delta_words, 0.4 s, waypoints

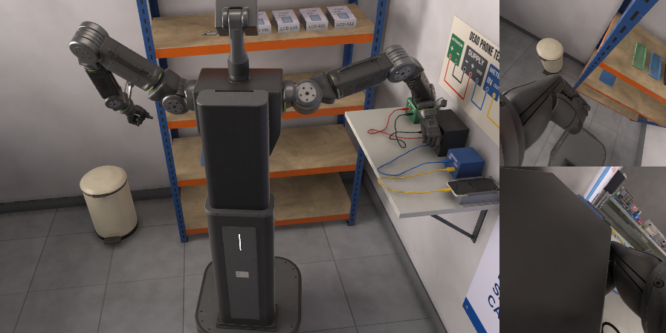R 649 997 1400, 6 100 0, 8 -1 -100, 2, tips 12 29 90, 15 51 92, 6 38 53, -9 36 47, -18 35 43. L -426 913 1539, 80 57 17, 55 -60 -58, 0, tips 18 -37 68, 15 -40 105, 5 -37 63, -8 -33 56, -19 -32 50. Base. Camera 1026, -2 60 80, 100 4 0

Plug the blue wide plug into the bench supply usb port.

R right 5 down 2 away 4 tipaway 1 tipright 7 close 2t508521486i506478483m500500501r500500500l501499501 L right 1 tipaway 0t500500500i500500500m500500500r500500500l500500501 B500500500
